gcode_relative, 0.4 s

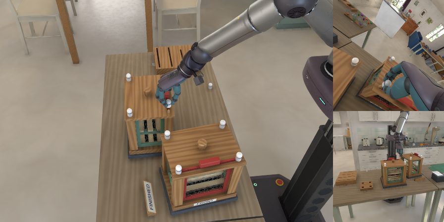R 633 -84 1123, 0 0 -100, 100 1 0, 10, tips 15 33 124, 24 57 126, 6 59 125, -10 43 56, -22 42 50. Base. Camera 725 725 1915, -7 -69 -72, -99 10 0

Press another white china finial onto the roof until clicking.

G91 G1 X-1.0 Y-0.3 Z-6.7 A0.0 B0.1 C-0.2 S0.0
